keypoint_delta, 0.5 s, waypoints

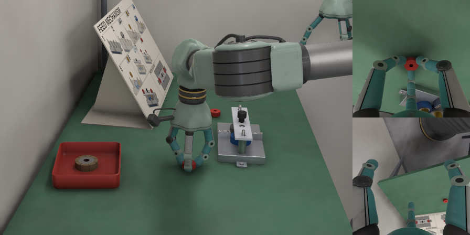R 458 432 1563, 0 100 0, -77 0 -63, 142, tips 0 -82 147, 71 41 147, -71 41 147. L 49 587 1130, 0 100 0, -81 0 58, 24, tips 0 20 146, 17 -10 146, -17 -10 146. Base. Camera 605, 1 39 92, 100 -3 0

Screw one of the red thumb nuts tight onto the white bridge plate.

R500500500500500500500500500 L503469502508499480493499520t500488495i486509492m515509492 B500500500
